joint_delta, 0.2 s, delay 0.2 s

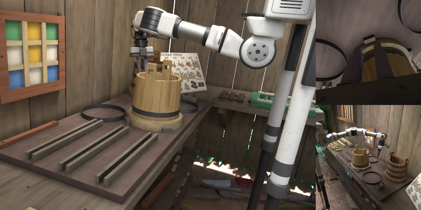R joints -2 100 99 69 70 94 -10, 740 -316 210, -17 8 -98, -82 -57 10, 19. Torso joints 689. Base. Camera 277 889 430, 28 -92 -29, -94 -32 10

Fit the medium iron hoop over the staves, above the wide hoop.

R534501514617560420425500 B500500500
